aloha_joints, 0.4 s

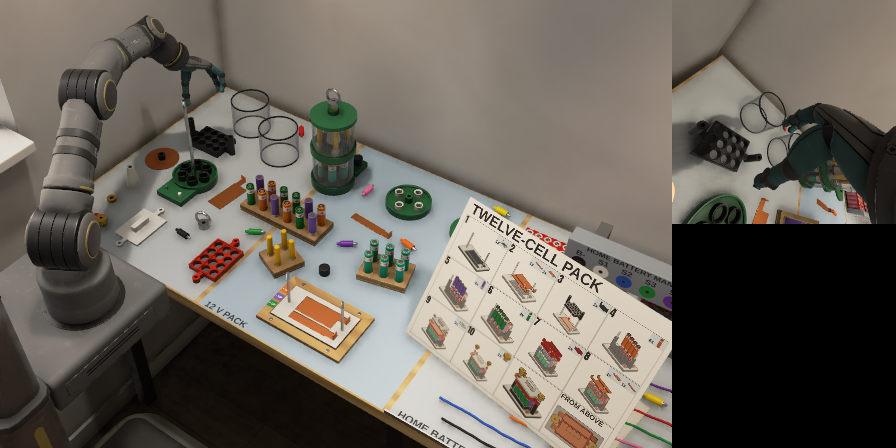R joints -29 50 -4 57 -35 55 55, 626 199 984, -4 -16 -99, 97 -25 0, 76, tips 13 -5 104, 18 84 105, 4 84 105. Torso joints 566. Base. Camera -459 -913 2029, 60 40 -69, 56 -83 0
[-0.512, 0.871, -0.064, 0.996, -0.602, 0.952, 0.955, 0.94, 0.013, -0.005, 0.104, 0.018, 0.084, 0.105, 0.004, 0.084, 0.105, 0.566, 0.000, 0.000, 0.000]

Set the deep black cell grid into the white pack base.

[-0.483, 1.014, -0.036, 0.989, -0.642, 0.716, 0.819, 0.95, 0.013, -0.005, 0.104, 0.018, 0.084, 0.105, 0.004, 0.084, 0.105, 0.566, 0.000, 0.000, 0.000]
